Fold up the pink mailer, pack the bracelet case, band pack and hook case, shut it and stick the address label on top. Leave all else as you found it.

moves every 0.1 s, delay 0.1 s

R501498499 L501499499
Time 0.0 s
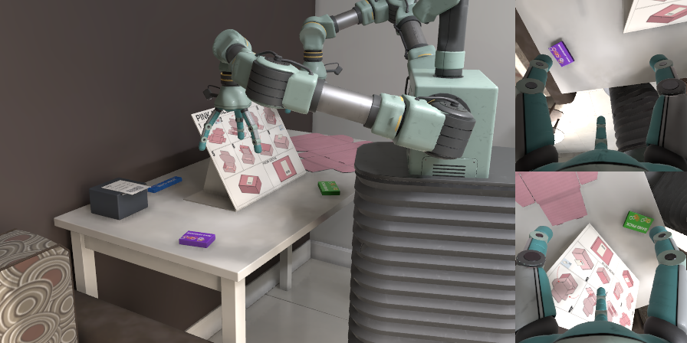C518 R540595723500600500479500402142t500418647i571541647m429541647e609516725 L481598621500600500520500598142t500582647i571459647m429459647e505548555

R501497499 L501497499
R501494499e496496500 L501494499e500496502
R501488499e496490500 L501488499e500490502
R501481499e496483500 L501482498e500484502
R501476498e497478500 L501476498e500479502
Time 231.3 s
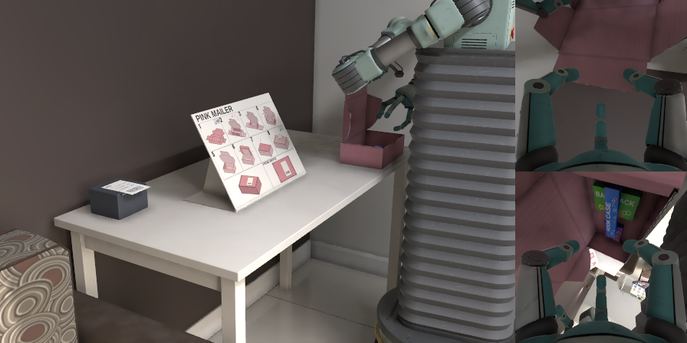C518 R616619786434569471551512415073t500456647i539522647m462522647e675541858 L591579777463571559474553419073t500545647i538478646m462478646e568566697

R500507498e501507498
R500514497e504514496 L501499498
R500519497e505518495 L500499497
R500517497e505516495 L499500497500500501500
R500515498e504513496 L495504500501500502500
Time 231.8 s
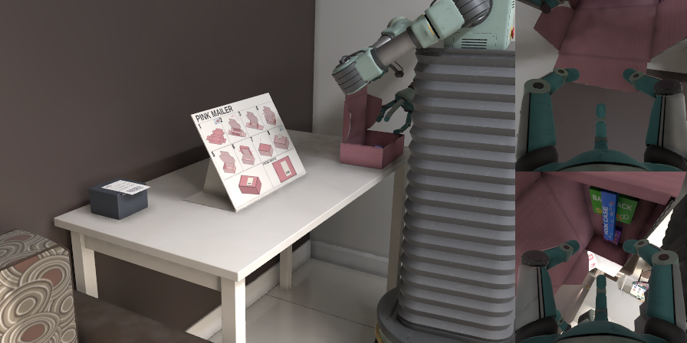C518 R616623785434570471551512415073t500456647i539522647m462522647e676544857 L591579777463571559474553419073t500545647i538478646m462478646e568566697

R500511498e504511496 L490510504502500503500
R500507499 L486515507502500503500
L485518508503500504500
R499503499 L487525507503500505500
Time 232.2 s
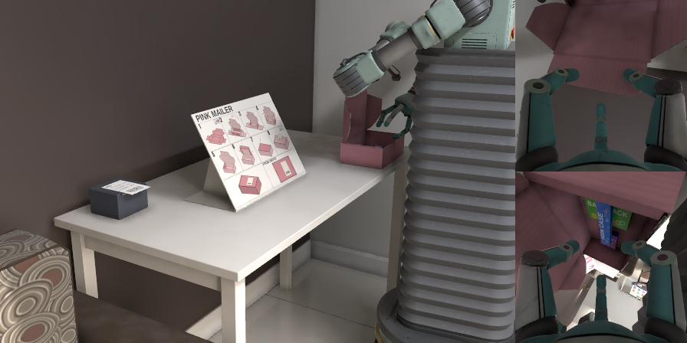C518 R616627785435570471551512415070t500456647i535521646m462522647e678548856 L588582778461570560473554420073t500545647i538478646m462478646e568568694

Ri506502501 L491533504504500506500
Ri507502501 L496532500506502508500
Ri508503501 L500525498508504510500e502508478
Ri509503501 L504516495510507513500
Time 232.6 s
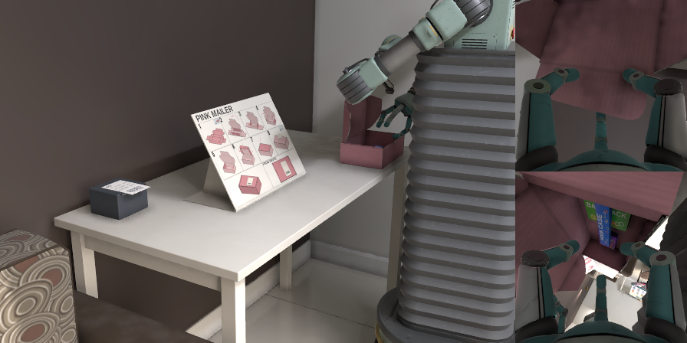C518 R616627785435571471551512415069t500456647i534521646m462522647e677547856 L584592780456564563469555422073t500545647i538478646m462478646e570573688

Ri510503501 L506513494511509516500
Ri511503501 L508511492512512519500
Ri511504501 L508512491512515520500
Ri512504501 L507513491512517521500e492492474
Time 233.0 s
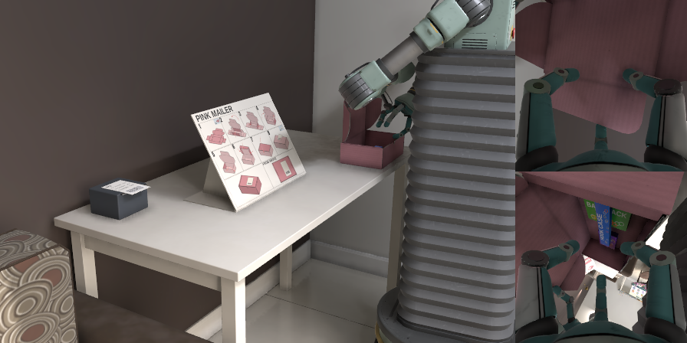C518 R616627785435570471551512415070t500456647i535521646m462522647e677547856 L585596779453548574452557433074t500544646i538478646m459476646e570574680

Ri512504501 L506515492512517522500m505503500e491490477
Ri512505500 L505516492512518523500t500500501i499500500m502502501e492490481
Ri513505500 L504518491511519523500t500497500i494503499m507505500e493490483
L503519490510520523500t500494499i490506498m512507499e492489487
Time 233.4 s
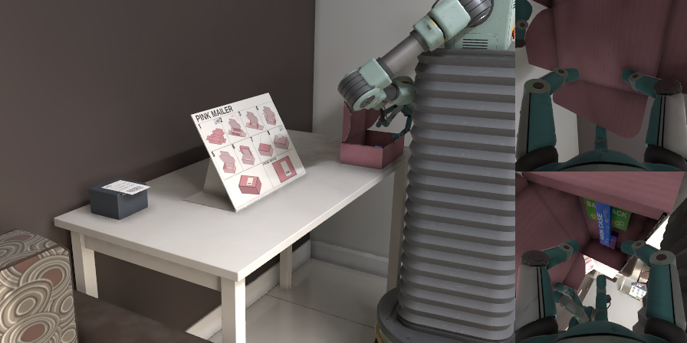C518 R616627785435570471551512415071t500456647i536521647m462522647e677547856 L588600777459526588428550452076t500542646i538478646m456474646e568572672

Ri513505500 L502520490508519523500t500495499e492489492
L502521491506517521500t500499500i497502500m508505500
Ri514505500 L501521493505515518500t500504501i502498501m506504500
L501522494504512514500t500507502i504497502m506503500
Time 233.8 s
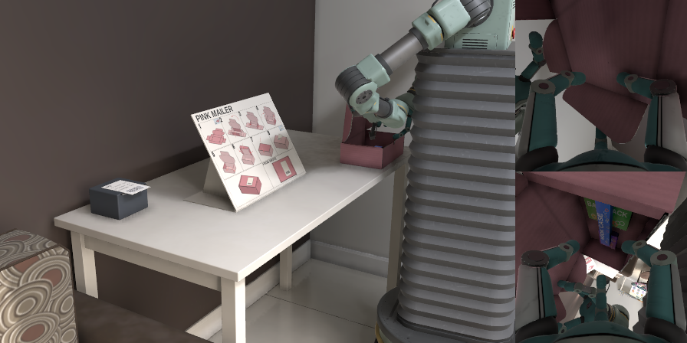C518 R616627785435570471551512415071t500456647i537522647m462522647e677547856 L590605774475507597408531474063t500534645i530483645m456475647e566569669

L499521495504509512500i505497501m506503500
L498520496505505512500t500507501m507502499
Ri514505500 L497517497506503512500t500507501i503498500m507501499
Ri515505500 L497513499506502510500t500507501
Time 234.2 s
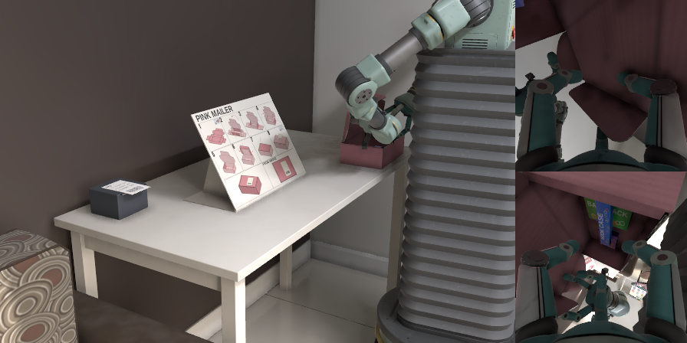C518 R616627785435570471551512415071t500456647i537522647m462522647e677547856 L591612773487499599402517487071t500535645i534480646m451475647e567570669

L498509499504501507500i502499500
Ri515505499 L498505500t500505501
L499501500m507501500
L499489500498497495500t500503501i499500500m508502500e495493499
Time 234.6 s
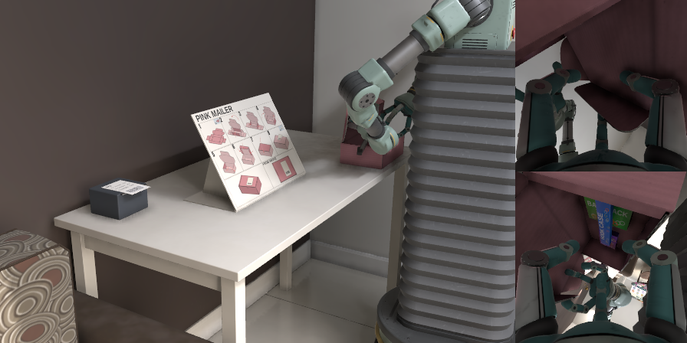C518 R616627785435570471551512415072t500456647i537522647m462522647e677547856 L591616772489493599401508490075t500539646i536479646m451474646e569573670

L500476501495495488500t500501500i498501500m510503500e490487494
Ri515505500 L501463501492492481500i497502500m511504500e487482490
L505457501490490476500t500503500i503499500e489484488
L515455497490486473500m507503500e497495490
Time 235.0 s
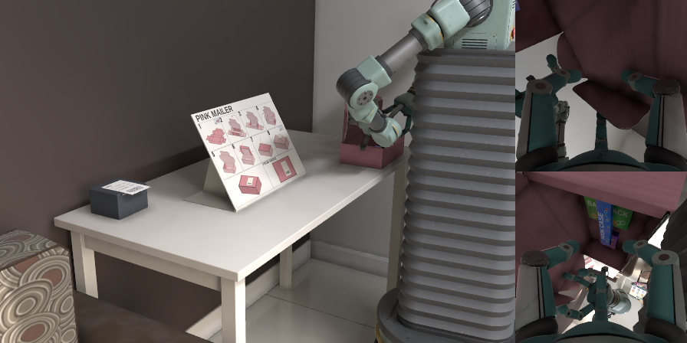C518 R616627785435570471551512415072t500456647i538522647m462522647e677547856 L591610772484499599403518484072t500541646i535479646m456475647e567570669

Ri515505500 L525458492490484471500m506503500e507509493
L531466487491485473500e515519497
L529475486493488478500m501500500e517522499
L519485490496492487500m498499500
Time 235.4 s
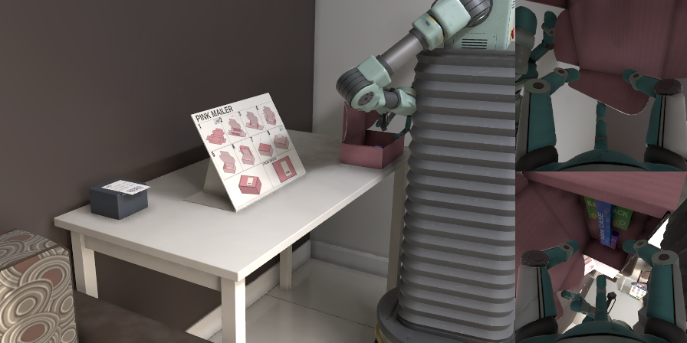C518 R616627785435570471551512415072t500456647i538522647m462522647e677547856 L597597770470518594417544465071t500544646i538478646m463479647e567571666

L509493495498496494500
hold
L501499499
hold
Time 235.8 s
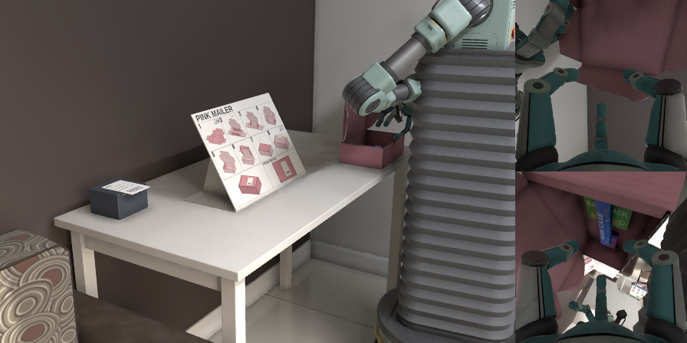C518 R616627785435570471551512415073t500456647i538522647m462522647e677547856 L601594768466526591426552458072t500544646i539478646m462478647e571575666

L501499499
R502501499 L504500497499505501500
R502494499 L510501494495515504500
R504487501 L515501490490524507500
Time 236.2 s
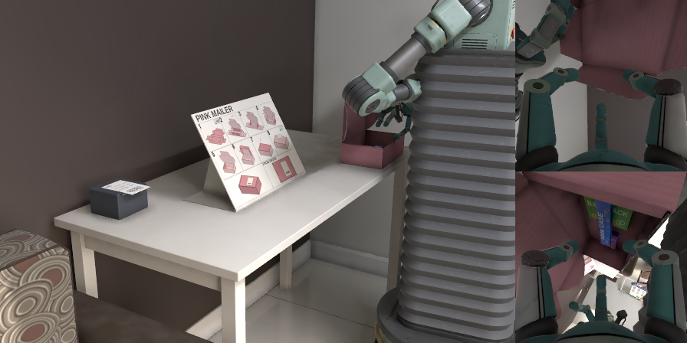C518 R616626785435570471551512415073t500456647i539523647m462522647e677547856 L602594768467526591425552458072t500544646i539478646m462478647e571575666

R510480504 L516501486488530509500e459438500
R519475510500497500500i505501500e530478508 L514500482487532509500
R529473516501491496500i491497500e541464511 L510499478487532509500e464426497
R536474520501487493500i488496500e547456511 L506497476487530508500e473431491
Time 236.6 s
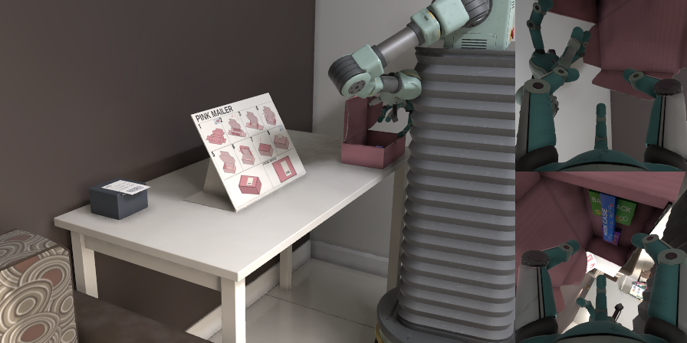C518 R618621786435570471551512415082t500456647i552526647m462522647e682544858 L607595764493535593411540478072t500544646i539478646m462478647e559558665

R538477520500485492500i489497500e546455507 L502496476489527507500e482441488
R538480518500486493500e543459503 L499495478491523506500e487448489
R535483517500487494500i497499500e539464500 L497495480492520505500e490453492
R529485514500489495500e532471498 L496495484493516504500
